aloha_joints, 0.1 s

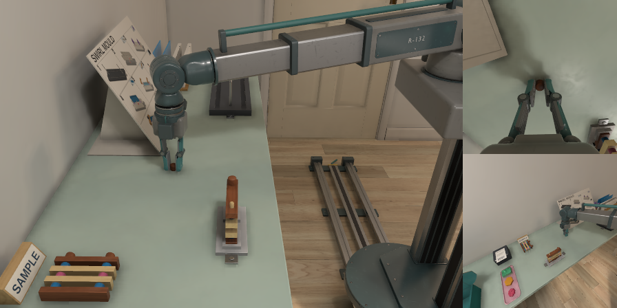R joints -16 85 158 154 0 -85 -66, 788 217 18, 0 0 -100, -99 13 0, 16. Torso joints 680. Camera 649 1088 554, 0 -86 -50, -100 0 1
[-0.285, 1.487, 0.158, 0.154, 0.002, -1.486, -1.152, 0.17, 0.680]

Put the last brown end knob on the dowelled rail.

[-0.285, 1.490, 0.157, 0.154, 0.002, -1.488, -1.152, 0.00, 0.680]
